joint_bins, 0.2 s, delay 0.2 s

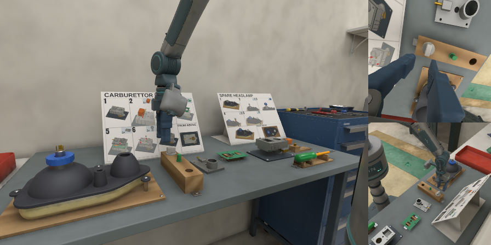R joints -25 59 82 0 39 -72, 605 261 113, -2 1 -100, -99 -11 1, 33. Torso joints 351. Base. Camera -5 393 285, 93 -31 -18, -31 -95 2

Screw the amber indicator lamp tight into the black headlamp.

132 130 130 128 124 123 77 128 128 128 128
